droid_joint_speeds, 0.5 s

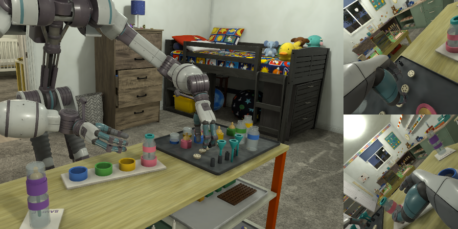R joints 40 46 -72 119 130 58 -5, 581 -44 105, 64 73 -24, 75 -66 0, 72, tips 21 12 153, 30 104 155, 6 104 154. L joints 48 50 -40 101 47 -56 13, 708 274 59, -1 0 -100, -92 39 1, 49, tips 22 -23 153, 30 -92 154, 6 -92 155. Torso joints 500. Base. Camera 1442 -705 509, -66 70 -27, 72 69 4

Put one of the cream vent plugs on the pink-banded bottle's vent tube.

[0.00, 0.00, 0.00, 0.00, 0.00, 0.00, 0.00, 0.39, 0.000, 0.000, 0.000, 0.000, 0.000, 0.000, 0.000, 0.000, 0.000, -0.03, -0.03, -0.05, -0.09, -0.04, 0.11, -0.02, 0.66, 0.000, -0.003, 0.000, 0.000, 0.002, 0.001, 0.000, 0.001, 0.001, 0.002, 0.000, 0.000, 0.000]
